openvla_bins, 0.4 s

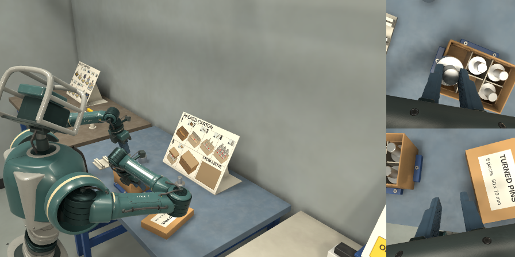R -222 239 1468, 28 63 73, 82 24 -52, 29. L -332 106 1729, 19 80 58, 73 28 -63, 23. Base. Camera 958, 1 -92 -40

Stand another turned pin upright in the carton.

128 128 128 128 128 128 68 145 135 130 129 128 128 31 128 128 128
